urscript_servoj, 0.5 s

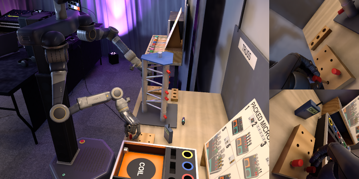R joints 65 35 -93 97 -5 -82 41, 478 -304 63, -10 -36 -93, 96 -27 0, 26, tips 14 26 124, 24 68 125, 6 68 125, -10 41 66, -21 39 59. L joints 68 74 -116 104 25 -55 60, 483 301 93, 2 21 -98, -100 1 -2, 7, tips 14 -36 124, 24 -59 126, 6 -56 125, -9 -40 63, -21 -39 57. Torso joints 607. Base. Camera 671 -1190 861, -16 86 -49, 98 18 -2
servoj([1.1423, 0.6190, -1.6243, 1.6964, -0.0874, -1.4262, 0.7144]) # right
rq_move(185) # right
set_thumb([0.014, 0.026, 0.124]) # right
set_index([0.024, 0.068, 0.125]) # right
set_middle([0.006, 0.068, 0.125]) # right
set_ring([-0.010, 0.041, 0.066]) # right
set_little([-0.021, 0.039, 0.059]) # right
servoj([1.1856, 1.2926, -2.0295, 1.8221, 0.4277, -0.9562, 1.0501]) # left
rq_move(237) # left
set_thumb([0.014, -0.036, 0.124]) # left
set_index([0.024, -0.059, 0.126]) # left
set_middle([0.006, -0.056, 0.125]) # left
set_ring([-0.009, -0.040, 0.063]) # left
set_little([-0.021, -0.039, 0.057]) # left
set_torso([0.607])
set_base([0.000, 0.000, 0.0000])

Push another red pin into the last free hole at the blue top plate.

servoj([1.1429, 0.6172, -1.6264, 1.6917, -0.0894, -1.4215, 0.7163]) # right
set_thumb([0.015, 0.026, 0.124]) # right
set_ring([-0.010, 0.041, 0.065]) # right
set_little([-0.021, 0.039, 0.058]) # right
servoj([1.2647, 1.1502, -2.0698, 2.0995, -0.0544, -1.1399, 1.2602]) # left
rq_move(255) # left
set_thumb([0.016, -0.047, 0.120]) # left
set_index([0.022, -0.051, 0.123]) # left
set_middle([0.006, -0.051, 0.122]) # left
set_ring([-0.010, -0.040, 0.058]) # left
set_little([-0.020, -0.040, 0.053]) # left
set_torso([0.609])
